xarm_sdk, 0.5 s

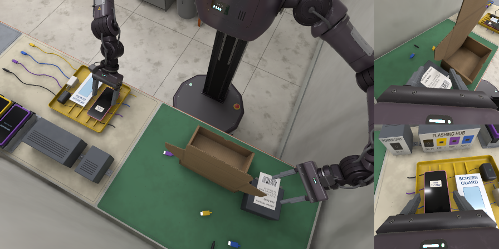R 507 -337 44, 63 0 -78, 1 -100 0, 83. L 552 401 178, 48 -58 -66, -77 -64 0, 65. Base. Camera 779 145 910, -35 -13 -93, -46 89 5
right.set_servo_cartesian([507.2, -337.0, 43.9, 179.9, -39.1, 0.6])
right.set_gripper_position(641)
left.set_servo_cartesian([552.1, 400.7, 178.2, 179.7, -48.3, -50.0])
left.set_gripper_position(502)
base.move(0.0, 0.0, 0.0)

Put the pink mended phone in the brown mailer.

right.set_servo_cartesian([519.8, -336.7, 27.0, 179.8, -39.2, 0.6])
left.set_servo_cartesian([552.1, 400.9, 177.9, 179.7, -48.4, -50.0])
base.move(-0.1, 0.1, 0.0)
